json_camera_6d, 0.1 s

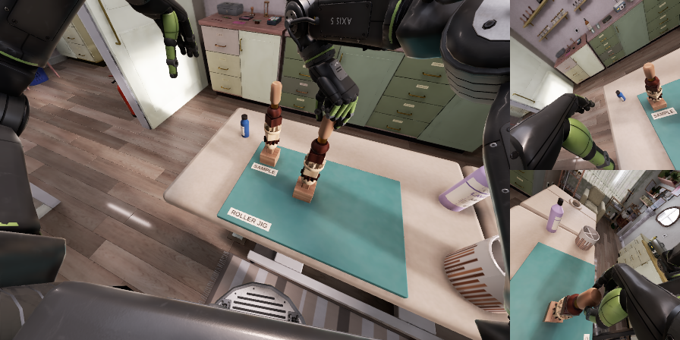R 185 -123 462, 0 64 77, 74 51 -43, 18, tips 15 23 124, 16 69 125, 7 44 64, -10 41 58, -22 41 52. L -164 -252 428, 0 63 77, -16 76 -63, 96, tips 15 12 123, 21 -106 124, 4 -106 125, -13 -107 122, -28 -104 102. Camera 629, 0 -63 -78
{"right": {"position": [0.185, -0.123, 0.462], "rotation": [0.668, -0.574, 0.473, 0.744, 0.513, -0.428], "gripper": 0.018, "thumb": [0.015, 0.023, 0.124], "index": [0.016, 0.069, 0.125], "middle": [0.007, 0.044, 0.064], "ring": [-0.010, 0.041, 0.058], "little": [-0.022, 0.041, 0.052]}, "left": {"position": [-0.164, -0.252, 0.428], "rotation": [0.988, 0.120, -0.098, -0.156, 0.764, -0.626], "gripper": 0.096, "thumb": [0.015, 0.012, 0.123], "index": [0.021, -0.106, 0.124], "middle": [0.004, -0.106, 0.125], "ring": [-0.013, -0.107, 0.122], "little": [-0.028, -0.104, 0.102]}}

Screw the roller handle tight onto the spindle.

{"right": {"position": [0.186, -0.122, 0.463], "rotation": [0.593, -0.620, 0.515, 0.806, 0.456, -0.378], "gripper": 0.023, "thumb": [0.015, 0.020, 0.124], "index": [0.015, 0.072, 0.125], "middle": [0.007, 0.044, 0.064], "ring": [-0.010, 0.041, 0.058], "little": [-0.021, 0.041, 0.052]}, "left": {"position": [-0.163, -0.252, 0.428], "rotation": [0.988, 0.120, -0.098, -0.155, 0.764, -0.626], "gripper": 0.096, "thumb": [0.015, 0.012, 0.123], "index": [0.021, -0.106, 0.124], "middle": [0.004, -0.106, 0.125], "ring": [-0.013, -0.107, 0.122], "little": [-0.028, -0.104, 0.102]}}
